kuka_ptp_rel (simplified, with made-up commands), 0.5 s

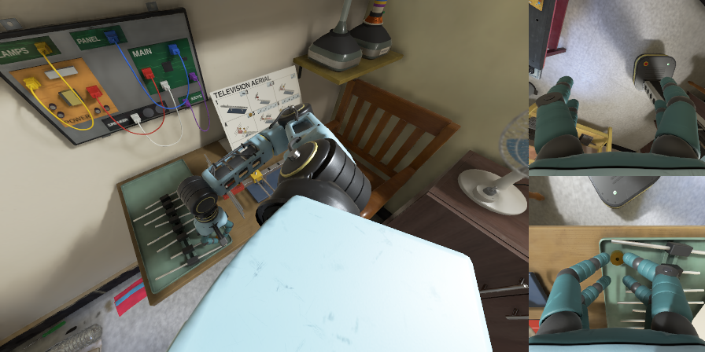R joints 39 66 -70 134 57 -84 6, 306 -209 844, 0 0 -100, 50 87 0, 16, tips 19 -16 131, 19 16 131, -19 16 130, -19 -17 130. L joints -67 77 94 122 100 -115 111, 304 440 1112, 0 0 -100, 0 -100 0, 112, tips 19 66 131, 19 -66 131, -19 -66 131, -19 66 131. Torso joints 722. Base. Head -66 52. Camera 82 -68 1416, 25 -56 -79, -91 -41 0

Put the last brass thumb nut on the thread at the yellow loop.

R: PTP_REL {A1 -1.07, A2 -2.27, A3 -4.36, A4 -4.91, A5 -4.23, A6 4.23, A7 -0.41}
R: GRIP(12.4)
R: SET_thumb({thumb_x 0.0, thumb_y -3.5, thumb_z 2.2})
R: SET_index({index_x 0.0, index_y 7.6, index_z 3.4})
R: SET_middle({middle_x 0.0, middle_y 7.1, middle_z 3.6})
R: SET_ring({ring_x 0.0, ring_y -6.4, ring_z 3.6})
L: PTP_REL {A1 -0.03, A2 -0.05, A3 -0.05, A4 0.04, A5 -0.04, A6 0.07, A7 -0.02}
